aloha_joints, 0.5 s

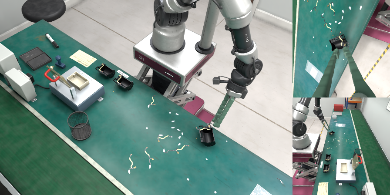R joints -56 39 27 126 -78 43 26, 227 398 87, 42 0 -91, -77 -54 -35, 14. Torso joints 172. Camera 884 546 982, -49 -38 -78, -64 77 2
[-0.986, 0.678, 0.478, 2.207, -1.353, 0.753, 0.452, 0.14, 0.172]

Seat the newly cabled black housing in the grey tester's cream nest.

[-0.950, 0.651, 0.440, 2.137, -1.111, 0.708, 1.006, 1.00, 0.172]
